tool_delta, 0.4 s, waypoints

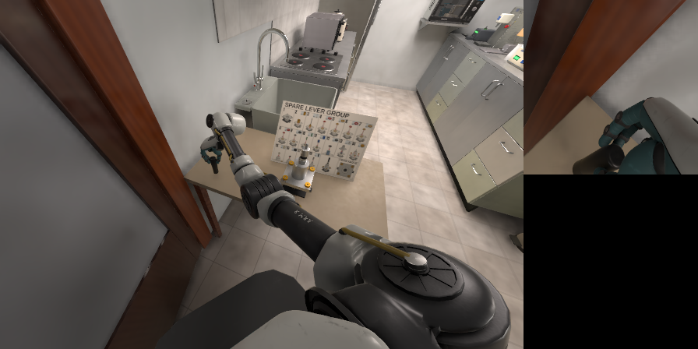R -203 550 562, -3 100 1, -98 -3 20, 22, tips 15 27 124, 24 63 125, 6 66 125, -10 40 61, -21 40 55. Base. Head -29 46. Camera 657, 2 75 66, 100 -3 0

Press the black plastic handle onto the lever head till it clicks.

R495416439500500500485t502520494i498489497m500490496r500501496l500501497 B500500500
